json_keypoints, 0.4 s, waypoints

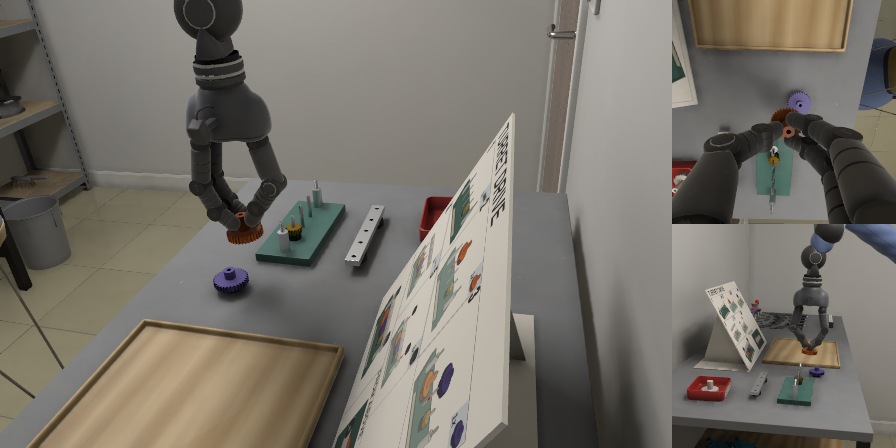R 668 -121 939, 0 -1 -100, -93 36 0, 0, tips 0 -12 176, 15 12 178, -15 11 177. Base. Camera 796 -805 1282, -1 88 -48, 100 -4 -8
{"arm": {"points": [668.8, -119.5, 1058.5, 677.9, -124.6, 938.5, 658.8, -117.3, 938.5], "thumb": [0.0, -11.6, 175.7], "index": [15.2, 11.5, 177.5], "middle": [-15.2, 11.2, 177.5]}, "base": [0.0, 0.0, 0.000]}

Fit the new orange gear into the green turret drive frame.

{"arm": {"points": [744.5, 28.0, 1078.6, 754.1, 23.4, 958.7, 735.5, 30.6, 958.6], "thumb": [0.0, -3.2, 171.9], "index": [15.2, 5.3, 175.2], "middle": [-15.2, 5.6, 175.2]}, "base": [0.1, 0.0, 0.001]}
